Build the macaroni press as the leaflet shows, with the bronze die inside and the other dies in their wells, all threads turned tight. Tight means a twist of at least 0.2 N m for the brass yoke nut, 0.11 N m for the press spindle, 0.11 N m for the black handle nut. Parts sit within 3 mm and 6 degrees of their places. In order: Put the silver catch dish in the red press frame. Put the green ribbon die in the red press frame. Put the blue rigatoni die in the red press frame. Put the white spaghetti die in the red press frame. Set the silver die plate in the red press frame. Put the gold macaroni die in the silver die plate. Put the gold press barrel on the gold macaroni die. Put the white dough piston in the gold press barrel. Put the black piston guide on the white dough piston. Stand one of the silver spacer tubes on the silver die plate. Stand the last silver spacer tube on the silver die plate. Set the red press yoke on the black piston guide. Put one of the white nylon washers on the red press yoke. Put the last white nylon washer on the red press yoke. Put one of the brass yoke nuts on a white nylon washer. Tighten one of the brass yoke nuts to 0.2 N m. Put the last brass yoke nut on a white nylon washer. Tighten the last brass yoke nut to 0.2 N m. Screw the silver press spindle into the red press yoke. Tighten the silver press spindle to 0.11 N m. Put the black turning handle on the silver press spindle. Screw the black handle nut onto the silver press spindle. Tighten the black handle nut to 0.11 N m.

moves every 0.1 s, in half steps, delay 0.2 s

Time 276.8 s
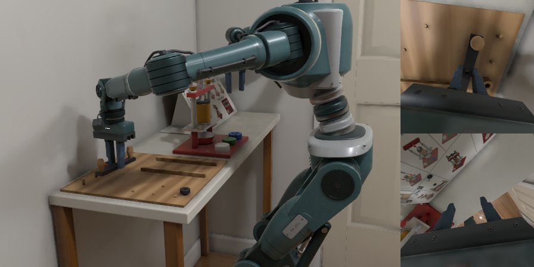C515 R533574696500600501575499566059e606514713 L442596551499600499411500546022e484525491

L546432566
L545430569499496498500
L544432567499496498500
L545432569500496500500
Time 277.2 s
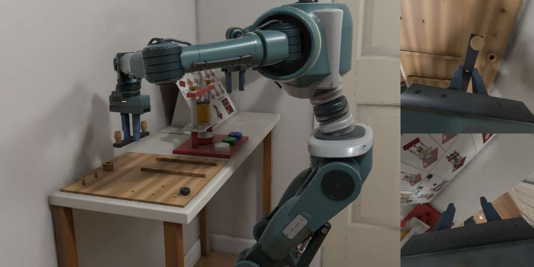C515 R533574696500600501575499566059e606514713 L452580566499600499410500543022e481520497

L547434568500496500500
L547434570502496499500
L547438570502496499500
L547440570500496500500
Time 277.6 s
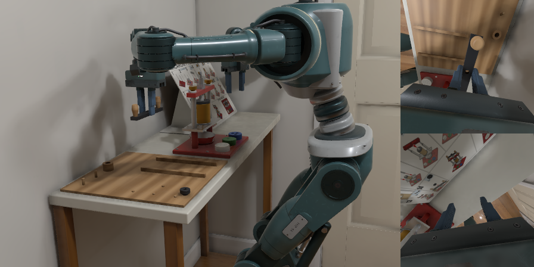C515 R533574696500600501575499566059e606514713 L462565581499600499408499540022e476515508

L550440571500496500500
L553442574500496500500e495458572
L553446574500496500500e499460579
L555452573500496500500
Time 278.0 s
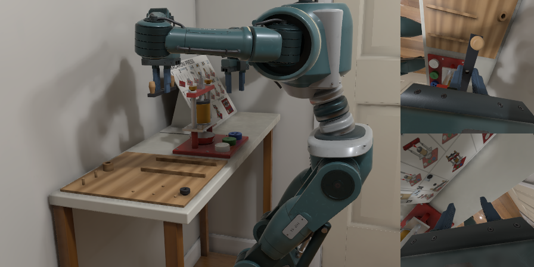C515 R533574696500600501575499566059e606514713 L473552597499600499407499537022e474507523

L560454576501496497500
L563460577502496499500
L564468574500496500500
L564482568500496500500
